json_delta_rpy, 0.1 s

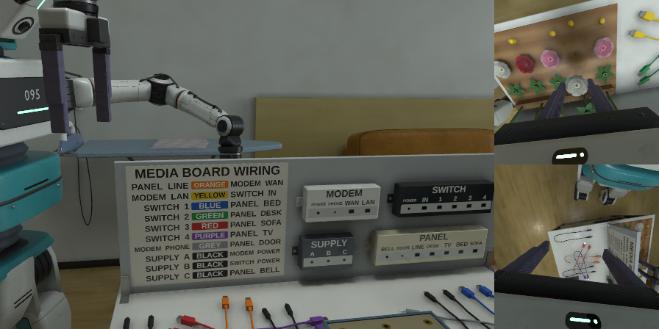R 342 -149 452, 0 0 -100, 0 100 0, 128. L 516 295 127, 4 -14 -99, 97 25 1, 53. Base. Camera 692 -776 538, -12 97 -23, 99 13 2

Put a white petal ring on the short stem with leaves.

{"left": {"position": {"x": 1.5, "y": -19.9, "z": 9.8}, "rotation": {"roll": 0.2, "pitch": 0.2, "yaw": 0.7}}}
